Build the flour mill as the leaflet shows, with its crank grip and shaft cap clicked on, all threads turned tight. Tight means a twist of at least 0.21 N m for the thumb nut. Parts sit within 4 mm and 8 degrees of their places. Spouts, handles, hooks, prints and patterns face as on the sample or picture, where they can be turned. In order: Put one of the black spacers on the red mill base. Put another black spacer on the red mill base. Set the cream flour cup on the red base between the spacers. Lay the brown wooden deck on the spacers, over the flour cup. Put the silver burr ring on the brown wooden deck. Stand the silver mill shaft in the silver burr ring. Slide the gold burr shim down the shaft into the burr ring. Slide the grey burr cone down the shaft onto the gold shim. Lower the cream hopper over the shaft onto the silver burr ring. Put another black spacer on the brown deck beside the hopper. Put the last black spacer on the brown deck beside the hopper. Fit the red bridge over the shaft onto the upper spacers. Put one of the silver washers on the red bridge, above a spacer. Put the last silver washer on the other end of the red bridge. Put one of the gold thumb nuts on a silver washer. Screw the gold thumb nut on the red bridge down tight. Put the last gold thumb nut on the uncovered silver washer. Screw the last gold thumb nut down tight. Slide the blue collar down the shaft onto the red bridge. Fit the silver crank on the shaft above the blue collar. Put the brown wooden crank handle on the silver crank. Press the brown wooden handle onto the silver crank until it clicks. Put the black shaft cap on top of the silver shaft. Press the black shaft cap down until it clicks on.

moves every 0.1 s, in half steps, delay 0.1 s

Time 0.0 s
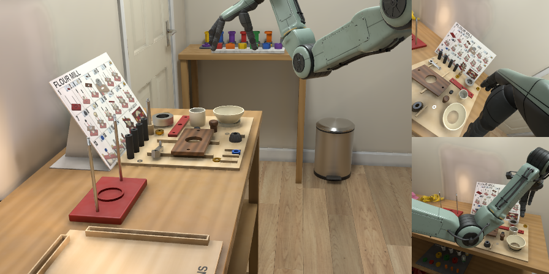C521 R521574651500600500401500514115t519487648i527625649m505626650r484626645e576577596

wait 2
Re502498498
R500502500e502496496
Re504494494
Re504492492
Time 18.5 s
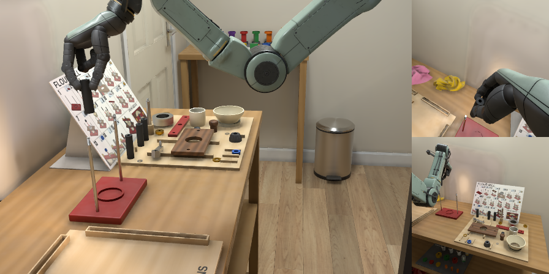C521 R433565502497593462400501509012t520541649i530573650m507571650r487552568e533566530

R499544476t499513496
R500540492t499512496
R500524498
R502510500i498495498
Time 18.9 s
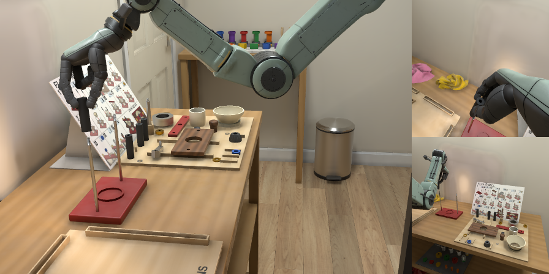C521 R432574497497593462400501509012t520541648i531572650m507571650r487552567e536569526

hold
hold
hold
hold
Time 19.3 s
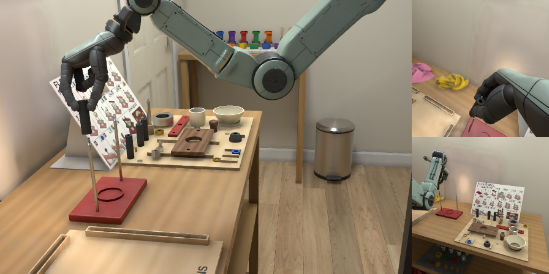C521 R432575497497592462400500509012t520541648i530573649m507571650r487552567e536570526

hold
R500498502
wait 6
R502502498510500501500
R504506496518500505500
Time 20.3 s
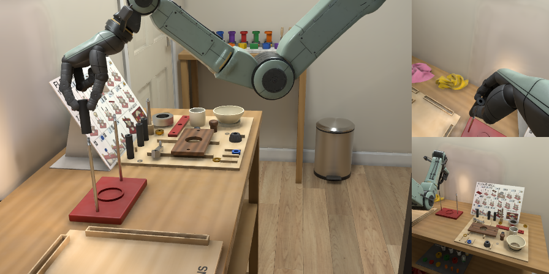C521 R432575497497593463400500509012t520541648i530572649m507571650r487552567e536570527

R504508494520500507500i499494498m500492496
R504508494518500505500
R502504496512500503500m500493497
hold
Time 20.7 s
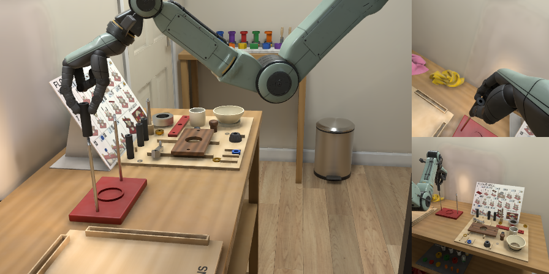C521 R433576497493597476400495508012t520541648i530572649m507571650r487552567e538571523

hold
hold
hold
hold
hold
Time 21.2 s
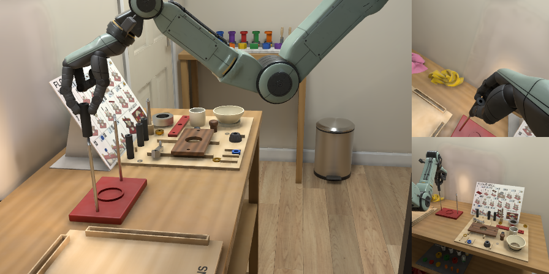C521 R432576497493597477400495508012t520541648i531572649m507571650r487552567e538571522

R500502500
R500504500
R500508500
R500510500
R502510500
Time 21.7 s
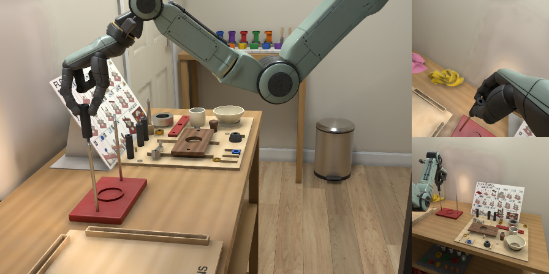C521 R432577497493597477400495508012t520541648i531572649m507571650r487552567e538571522

R502506500
R500502500
hold
R500500500
